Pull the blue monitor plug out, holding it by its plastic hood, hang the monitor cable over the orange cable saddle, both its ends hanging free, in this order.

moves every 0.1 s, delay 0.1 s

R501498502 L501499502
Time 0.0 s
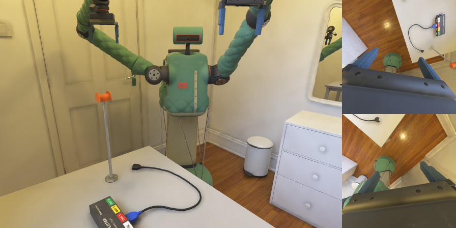C519 R417498519500600500400500490110e356476626 L553492426500600500400500490110e609465538

L500501501
L498505500499501500496
R501499501 L491516497497504501500
L482530493496507502496
L474543490495509503500e494518484
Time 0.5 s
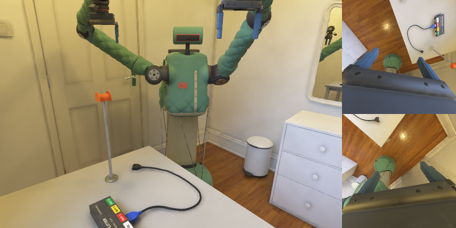C519 R417498519500600500400500490110e356476625 L549499424499600497400499496102e610467536

L470551487493510503495e493519483
L468553486492511503500e493522482
L467555486492512503496e492527479
L466555487492512504500e491528478
L467555487493511504495e488530478
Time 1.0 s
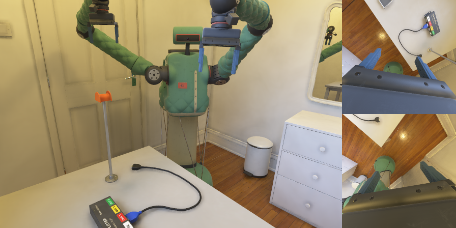C519 R417499519500600500400500490110e356476625 L532527416492599486401495516093e609476530

L466554486493511503500e485532478
L466554486492512503496e484534477
L467553486492512504500e484535477
L467555487492512504496e483539476
L466555486492511503500e480542477
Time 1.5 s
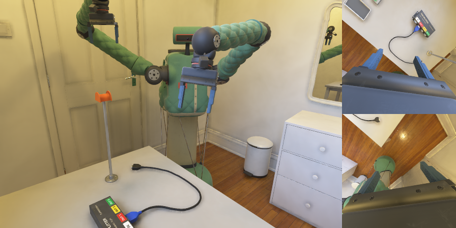C519 R417499519500600500400500490110e356476626 L514556409483596476407492537080e604490521

L465555486492511503496e478544478
L466553486493511503500e476546479
L466554487493511503496e474548480
L467555486493510503500e472551481
L467554486493510503496e469553482
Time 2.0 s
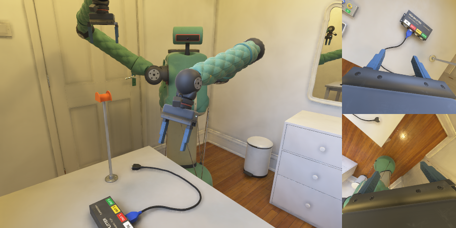C519 R417499519500600500400500490110e356476626 L496585401473591469417494555072e594510511

L467553485493510503500e467556484
L466555484492510504495e464561485
L467553483492511504500e464563490
L471548483492511503500
L475542485492511503500
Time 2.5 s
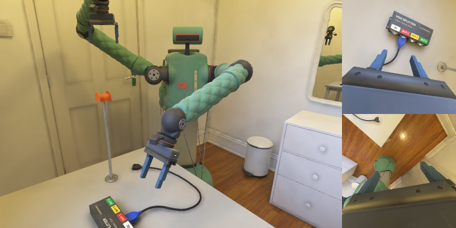C519 R417499519500600500400500490110e357476626 L477616391461585465430497572063e581535506

L481532488493509503497
L489519492495506502500
L495508497
L500501499
hold
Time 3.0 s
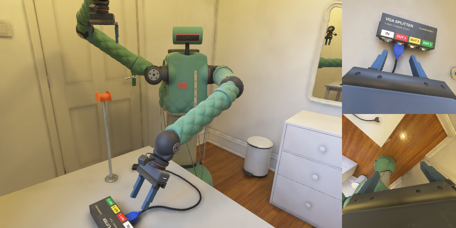C519 R417498519500600500400500490110e357476626 L472624388456582464436500577060e574549505

hold
L500500501500501500496
L497507498
L493514496499500501496
L490518495
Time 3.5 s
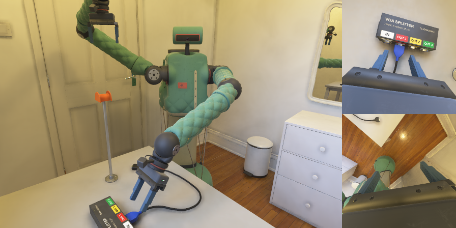C519 R417499519500600500400500490110e357476626 L471627387456582464437500577052e571554506

L491517494499500500500
L492514495
L495509497
L498504501
L501500503500500500497
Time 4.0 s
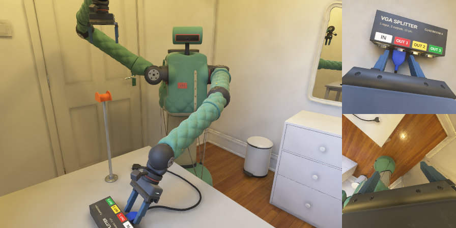C519 R417499519500600500400500490110e357476626 L467635383455582464437500577052e560563508

hold
L501497503500500500460
L501497503499500500460
L501497503499500500467
hold
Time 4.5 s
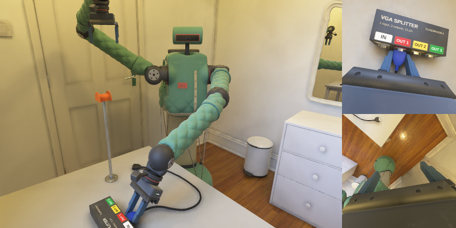C519 R417499519500600500400500490110e357476626 L467635383455582464437500578033e560563508

L501497503500500500500
hold
hold
L502497505
L504497506
L507497508e499501500
